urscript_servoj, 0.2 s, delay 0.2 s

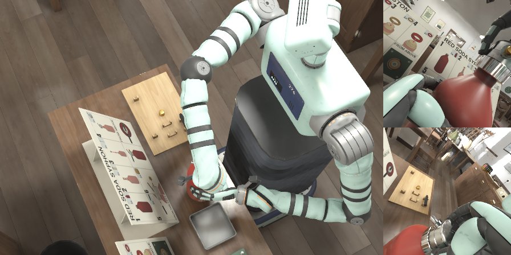R joints 109 3 -95 62 -112 138 -36, 382 67 254, 1 0 -100, -49 -87 0, 38, tips 11 13 104, 18 64 105, 3 64 105. L joints -6 32 -32 115 32 -3 77, 378 80 147, 26 -96 -9, -97 -26 0, 81, tips 13 13 102, 18 -92 103, 4 -91 105. Torso joints 293. Base. Camera 661 491 1677, -19 -35 -91, -90 44 2
servoj([1.9039, 0.0438, -1.6587, 1.0892, -1.9576, 2.4089, -0.6342]) # right
rq_move(134) # right
set_thumb([0.011, 0.013, 0.104]) # right
set_index([0.018, 0.064, 0.105]) # right
set_middle([0.003, 0.064, 0.105]) # right
servoj([-0.1026, 0.5607, -0.5564, 2.0089, 0.5652, -0.0472, 1.3378]) # left
rq_move(0) # left
set_thumb([0.013, 0.013, 0.102]) # left
set_index([0.018, -0.092, 0.103]) # left
set_middle([0.004, -0.091, 0.105]) # left
set_torso([0.293])
set_base([0.000, 0.000, 0.0000])

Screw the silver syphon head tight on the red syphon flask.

servoj([1.5876, 0.1731, -1.2662, 1.0943, -1.9490, 2.3270, 0.2845]) # right
rq_move(180) # right
set_thumb([0.015, 0.020, 0.103]) # right
set_index([0.018, 0.060, 0.105]) # right
set_middle([0.003, 0.062, 0.105]) # right
servoj([-0.1031, 0.5565, -0.5591, 2.0011, 0.5621, -0.0418, 1.3347]) # left
rq_move(10) # left
set_thumb([0.013, 0.009, 0.103]) # left
set_index([0.018, -0.088, 0.104]) # left
set_middle([0.004, -0.087, 0.106]) # left
set_torso([0.295])
set_base([0.000, 0.000, 0.0002])
